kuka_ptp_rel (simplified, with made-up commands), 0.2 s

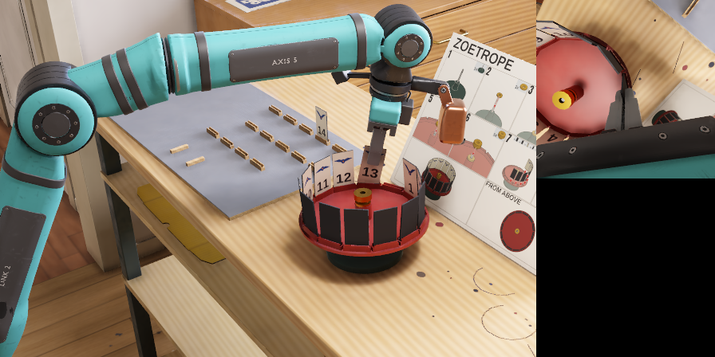R joints 12 21 70 4 100 20, 811 -140 130, -18 10 -98, 53 85 -1, 1. Camera 178 -1332 888, 30 81 -51, 92 -39 -8

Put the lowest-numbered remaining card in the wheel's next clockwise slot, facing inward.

PTP_REL {A1 -0.60, A2 -2.45, A3 3.40, A4 -1.82, A5 -5.62, A6 1.05}
GRIP(0.3)
